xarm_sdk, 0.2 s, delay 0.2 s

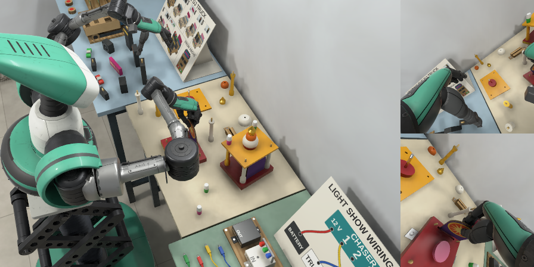R 484 23 126, 7 -31 -95, 100 3 6, 0, tips 16 38 125, 24 52 126, 6 52 124, -10 43 56, -22 42 51. L 442 271 301, 0 0 -100, -100 0 0, 96, tips 15 12 123, 21 -106 124, 4 -106 125, -13 -107 122, -28 -104 102. Base. Camera 126 -907 1265, 25 59 -77, 92 -39 0
right.set_servo_cartesian([484.4, 22.5, 126.0, 176.2, 18.3, 90.5])
right.set_gripper_position(0)
right.move_thumb(15.7, 37.7, 124.7)
right.move_index(24.2, 52.4, 126.2)
right.move_middle(6.4, 52.3, 124.5)
right.move_ring(-9.8, 43.0, 56.1)
right.move_little(-21.9, 41.8, 50.5)
left.set_servo_cartesian([441.9, 270.7, 301.1, 180.0, 0.0, -90.0])
left.set_gripper_position(850)
left.move_thumb(15.1, 12.0, 123.1)
left.move_index(21.1, -105.7, 124.2)
left.move_middle(4.0, -106.2, 125.3)
left.move_ring(-12.5, -106.9, 121.5)
left.move_little(-28.1, -104.4, 102.2)
base.move(0.0, 0.0, 0.0)

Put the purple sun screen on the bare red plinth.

right.set_servo_cartesian([483.5, 22.7, 120.7, 176.3, 18.2, 90.6])
right.move_thumb(16.9, 48.7, 121.6)
right.move_index(22.7, 47.0, 124.3)
right.move_middle(5.9, 48.2, 122.9)
right.move_ring(-9.9, 43.2, 56.1)
right.move_little(-21.4, 41.4, 51.2)
left.set_servo_cartesian([441.8, 270.6, 301.2, 180.0, 0.0, -90.0])
base.move(-0.2, 0.1, 0.0)
